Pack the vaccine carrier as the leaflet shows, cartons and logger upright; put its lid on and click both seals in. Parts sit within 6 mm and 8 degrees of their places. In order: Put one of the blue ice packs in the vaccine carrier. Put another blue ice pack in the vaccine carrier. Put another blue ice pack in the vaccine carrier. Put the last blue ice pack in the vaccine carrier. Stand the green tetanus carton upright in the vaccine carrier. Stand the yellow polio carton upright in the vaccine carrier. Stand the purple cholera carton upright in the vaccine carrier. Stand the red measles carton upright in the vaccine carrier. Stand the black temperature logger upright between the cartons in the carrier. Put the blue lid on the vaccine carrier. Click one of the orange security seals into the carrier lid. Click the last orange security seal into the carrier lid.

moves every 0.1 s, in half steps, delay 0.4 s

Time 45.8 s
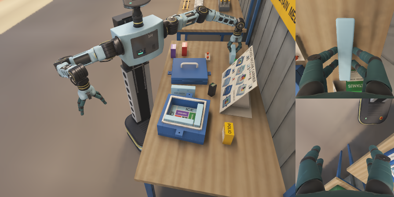C545 R409680429500600500585500553112t519434631i519566631m481566631r481434631e363652484 L656723607500600500596500473028t519523631i519478631m481478631r481523631e583646612

L486380487
L473372474e475488531
L457380458e472494533
L442398440
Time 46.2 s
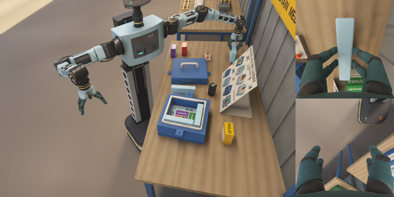C545 R410680429500600500585500553112t519434631i519566631m481566631r481434631e363652484 L657714607500600500596500473028t519522631i519478631m481478631r481523631e581645614

L427422422
L416444410
L411464402
L406478398e482502517
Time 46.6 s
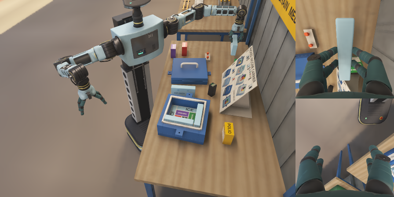C545 R410680429500600500585500553112t519434631i519566631m481566631r481434631e363652484 L651694601501600500596499473028t519522631i519478631m481478631r481523631e576643620

L404490398499502504500e488506511
L404496398e494506506
L406500398e503504499
L404498398e509502492
